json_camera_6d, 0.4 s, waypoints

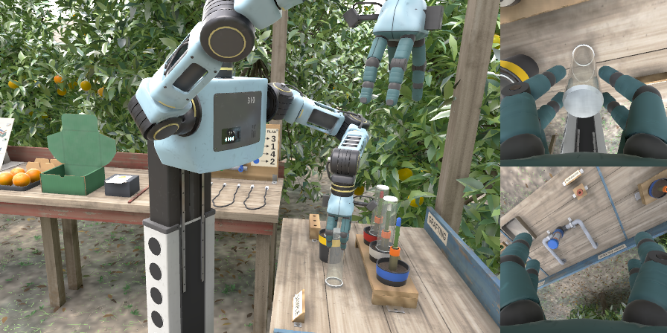R 220 -112 595, -3 97 25, 60 -19 78, 112, tips 19 -66 131, 19 66 131, -19 66 131, -19 -66 131. L 240 200 1062, -3 97 26, -35 23 -91, 36, tips 19 24 131, 19 -28 132, -19 -28 132, -19 28 132. Base. Camera 592, 3 -97 -25
{"right": {"position": [0.220, -0.112, 0.595], "rotation": [-0.798, -0.177, 0.576, 0.601, -0.186, 0.777], "gripper": 0.112, "thumb": [0.019, -0.066, 0.131], "index": [0.019, 0.066, 0.131], "middle": [-0.019, 0.066, 0.131], "ring": [-0.019, -0.066, 0.131]}, "left": {"position": [0.240, 0.200, 1.062], "rotation": [0.938, 0.115, -0.327, -0.346, 0.231, -0.910], "gripper": 0.036, "thumb": [0.019, 0.024, 0.131], "index": [0.019, -0.028, 0.132], "middle": [-0.019, -0.028, 0.132], "ring": [-0.019, 0.028, 0.132]}, "base": [0.000, 0.000, 0.000]}

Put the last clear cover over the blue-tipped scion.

{"right": {"position": [0.220, -0.112, 0.596], "rotation": [-0.798, -0.176, 0.576, 0.601, -0.186, 0.777], "gripper": 0.112, "thumb": [0.019, -0.066, 0.131], "index": [0.019, 0.066, 0.131], "middle": [-0.019, 0.066, 0.131], "ring": [-0.019, -0.066, 0.131]}, "left": {"position": [0.240, 0.202, 1.063], "rotation": [0.938, 0.112, -0.328, -0.345, 0.229, -0.910], "gripper": 0.007, "thumb": [0.019, 0.015, 0.131], "index": [0.019, -0.017, 0.131], "middle": [-0.019, -0.017, 0.131], "ring": [-0.019, 0.017, 0.131]}, "base": [0.000, 0.000, 0.000]}
